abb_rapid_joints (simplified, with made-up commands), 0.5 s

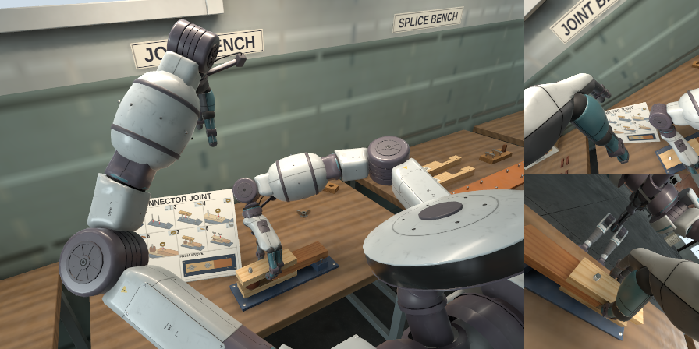R joints 138 17 -108 86 143 -90 -123, 629 71 948, -4 14 -99, -100 -2 3, 52, tips 21 21 153, 33 93 154, 9 94 154. L joints 142 36 -53 89 74 -115 45, 718 182 1407, 0 0 -100, -100 0 0, 119, tips 21 14 152, 30 -130 154, 6 -130 154. Torso joints 344. Base. Camera -76 387 1702, 80 -37 -48, -45 -89 -7
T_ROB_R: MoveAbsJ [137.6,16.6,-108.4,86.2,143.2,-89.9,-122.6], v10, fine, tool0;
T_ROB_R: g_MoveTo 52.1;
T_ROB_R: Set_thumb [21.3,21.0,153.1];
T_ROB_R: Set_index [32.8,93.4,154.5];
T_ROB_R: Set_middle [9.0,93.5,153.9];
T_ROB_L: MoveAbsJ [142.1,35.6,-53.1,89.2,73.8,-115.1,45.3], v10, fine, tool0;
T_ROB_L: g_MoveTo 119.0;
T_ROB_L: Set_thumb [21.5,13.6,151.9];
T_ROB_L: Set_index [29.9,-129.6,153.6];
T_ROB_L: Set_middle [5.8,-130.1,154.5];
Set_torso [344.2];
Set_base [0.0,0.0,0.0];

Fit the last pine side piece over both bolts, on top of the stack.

T_ROB_R: MoveAbsJ [137.5,16.6,-108.2,86.3,143.2,-90.1,-122.3], v10, fine, tool0;
T_ROB_R: g_MoveTo 54.3;
T_ROB_R: Set_thumb [21.3,19.8,153.1];
T_ROB_R: Set_index [32.9,94.4,154.5];
T_ROB_R: Set_middle [9.1,94.5,153.9];
T_ROB_L: MoveAbsJ [142.2,35.6,-53.1,89.1,73.8,-115.1,45.3], v10, fine, tool0;
Set_base [0.2,-0.2,0.0];
